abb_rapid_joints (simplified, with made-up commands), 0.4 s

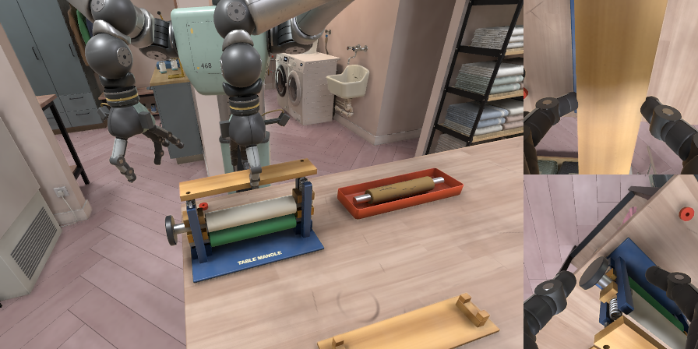R joints 125 16 -127 94 -62 31 4, 560 -101 250, -1 0 -100, -95 32 1, 60, tips 0 -40 145, 23 101 131, 0 38 146, -23 102 129. L joints 117 26 -118 99 -71 21 3, 545 141 224, 0 0 -100, 93 38 0, 50, tips 0 34 144, 23 -77 145, 0 -33 146, -23 -78 145. Torso joints 856. Base. Camera 1071 243 544, -85 -12 -52, -11 99 -5
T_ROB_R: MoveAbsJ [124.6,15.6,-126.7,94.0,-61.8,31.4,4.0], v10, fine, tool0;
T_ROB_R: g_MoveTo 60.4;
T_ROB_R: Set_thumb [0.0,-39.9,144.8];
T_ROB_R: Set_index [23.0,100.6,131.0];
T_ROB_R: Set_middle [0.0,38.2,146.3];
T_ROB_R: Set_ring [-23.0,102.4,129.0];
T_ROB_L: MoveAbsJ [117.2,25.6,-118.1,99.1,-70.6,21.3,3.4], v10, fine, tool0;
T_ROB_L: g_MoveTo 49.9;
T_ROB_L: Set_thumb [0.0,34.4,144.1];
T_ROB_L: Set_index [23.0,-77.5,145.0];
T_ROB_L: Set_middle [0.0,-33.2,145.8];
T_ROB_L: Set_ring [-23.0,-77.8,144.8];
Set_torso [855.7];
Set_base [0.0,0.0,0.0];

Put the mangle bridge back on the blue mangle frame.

T_ROB_R: g_MoveTo 60.7;
T_ROB_R: Set_thumb [0.0,-40.4,145.2];
T_ROB_R: Set_index [23.0,103.0,128.7];
T_ROB_R: Set_middle [0.0,37.8,146.2];
T_ROB_R: Set_ring [-23.0,102.4,128.9];
T_ROB_L: MoveAbsJ [116.6,25.6,-118.3,99.1,-70.3,20.6,3.4], v20, fine, tool0;
T_ROB_L: g_MoveTo 35.4;
T_ROB_L: Set_thumb [0.0,-0.8,131.3];
T_ROB_L: Set_index [23.0,-77.1,145.2];
T_ROB_L: Set_middle [0.0,17.1,121.8];
T_ROB_L: Set_ring [-23.0,-78.6,144.8];
Set_base [0.0,-0.1,0.0];
